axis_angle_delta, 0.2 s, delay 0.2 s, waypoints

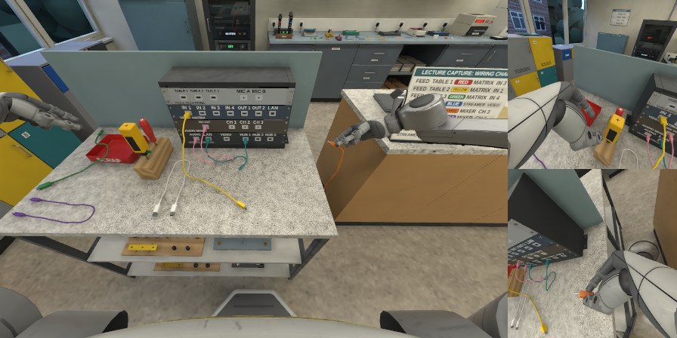R 600 -292 1027, -30 85 -43, 81 -1 -59, 2, tips 16 35 135, 19 57 136, 7 48 68, -11 47 60. L 519 473 1162, 46 -45 -77, -71 -71 0, 18, tips 15 -27 134, 16 -75 135, 7 -47 80, -11 -43 71. Base. Head 0 48. Camera 133 1 1410, 67 0 -74, 0 -100 0

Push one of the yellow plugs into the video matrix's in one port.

right position: 0.2 2.8 0.1; rotation: 0.56 -0.32 -0.77 0.1; gripper: 0.0; thumb: 0.6 1.5 -0.4; index: 0.1 -1.6 -0.7; middle: 0.0 0.0 0.0; ring: 0.0 0.1 0.0
left position: 0.0 0.1 0.0; gripper: 1.8; thumb: 0.0 0.0 0.0; index: 0.0 0.0 0.0; middle: 0.0 0.0 0.0; ring: 0.0 0.0 0.0
base: -0.3 -2.5 0.0
head: 0.0 -0.2
